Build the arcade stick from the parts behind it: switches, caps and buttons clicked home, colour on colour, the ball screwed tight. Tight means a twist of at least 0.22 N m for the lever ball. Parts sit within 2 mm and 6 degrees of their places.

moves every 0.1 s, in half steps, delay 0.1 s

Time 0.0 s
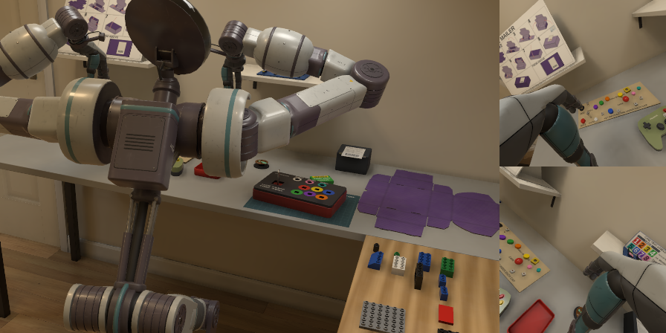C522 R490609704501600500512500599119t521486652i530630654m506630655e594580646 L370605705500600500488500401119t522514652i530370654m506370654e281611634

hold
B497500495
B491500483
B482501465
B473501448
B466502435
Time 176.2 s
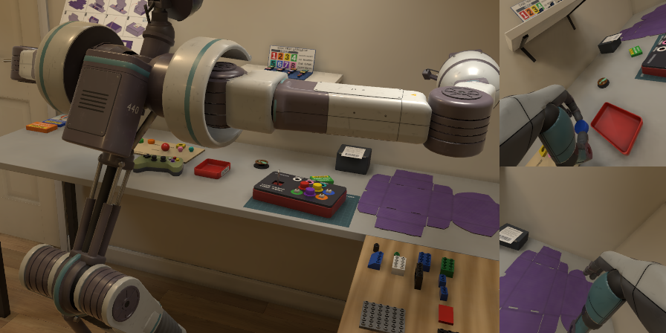C522 R659609616500600500561500579119t521486652i530630654m506630655e603563488 L460653706500600500426500432012t524465633i526421635m509445579e329584674

L604500438e599526549
L602500439e604532543
L602500437503500501500e607532540
L602500437e612530536
L604500436e616528531
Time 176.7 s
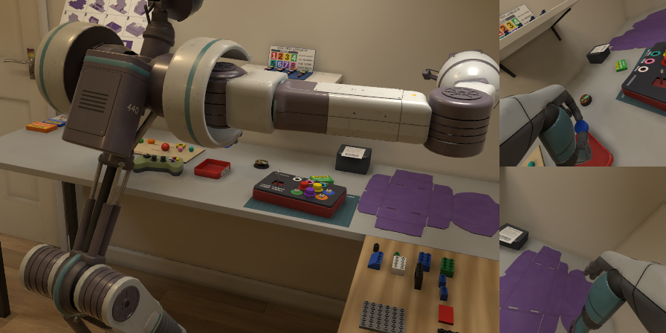C522 R659609616500600500561500579119t521486652i530630654m506630655e603563488 L488653689500600500426500432012t524465633i526421635m509445579e354592685

L602502439e618526524
L602500439e621526519
L602500439e622520514
L602500437e624522507
L604498438e624516501
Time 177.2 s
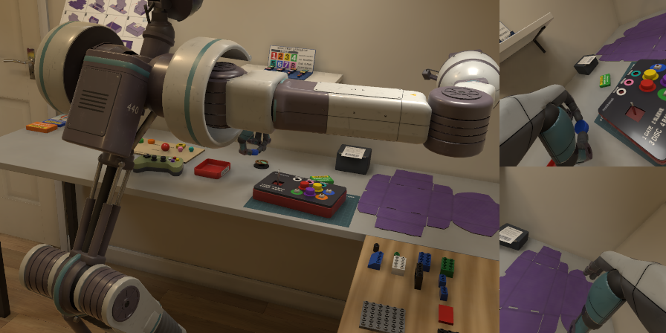C522 R659609616500600500561500579119t521486652i530630654m506630655e603563488 L513653673500600500426500432012t524465633i526421635m509445579e384598691

L602500439e623518493
L602498439e622514487
L602500437e620514481
L602500437e619512478
L602500439e617510472
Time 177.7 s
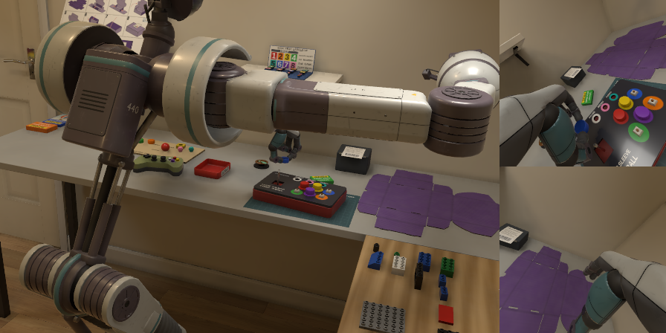C522 R659609616500600500561500579119t521486652i530630654m506630655e603563488 L536653659500600500426500432012t524465633i526421635m509445579e415602689

L602502439e615508464
L600508439e609508460
L597520440e601514454
L579538452e579522457
L559548467e552524465
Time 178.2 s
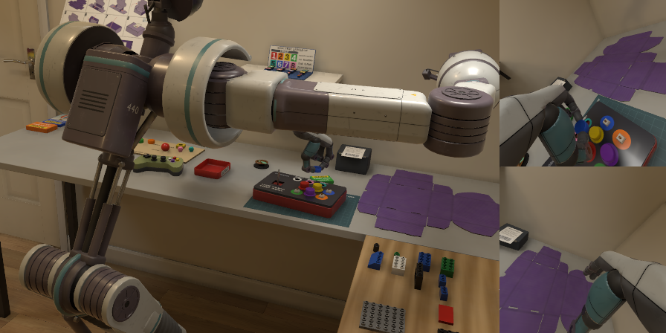C522 R659609616500600500561500579119t521486652i530630654m506630655e603563488 L564655642499600500426499432012t524465633i526421635m509445579e443604679

L530552482
L512540492
L502524499
hold
hold
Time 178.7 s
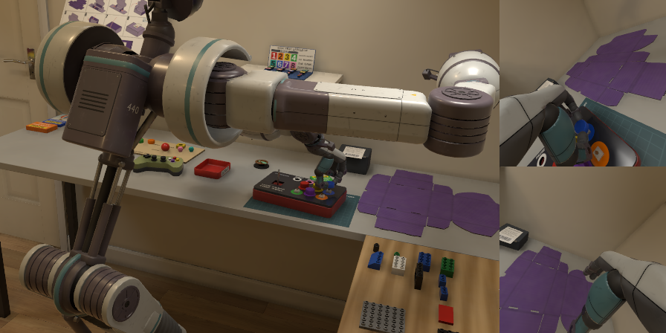C522 R659609616500600500561500579119t521486652i530630654m506630655e603563488 L572665637500600500426500432012t524465633i526421635m509445579e451609673

hold
hold
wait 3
L501502502
L501502504
L499504504
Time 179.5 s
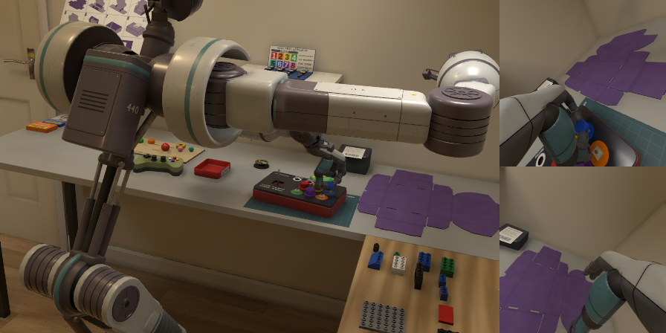C522 R659609616500600500561500579119t521486652i530630654m506630655e603563488 L572665637500600500426500432012t524465633i526421635m509445579e450610673

L501506502
L500510500
L500512500
L500510500
L500510500
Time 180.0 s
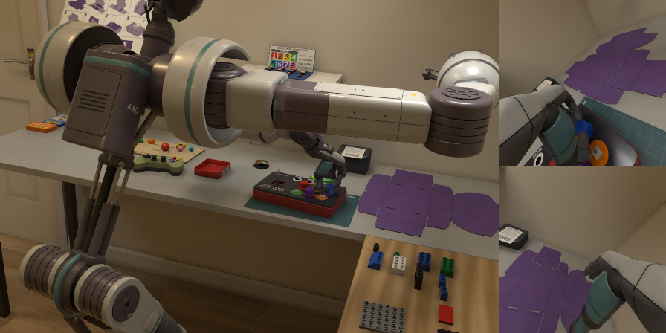C522 R659609616500600500561500579119t521486652i530630654m506630655e603563488 L572667638500600500426500432012t524465633i526421635m509445579e450611673

L500508500
hold
L501504502
hold
hold
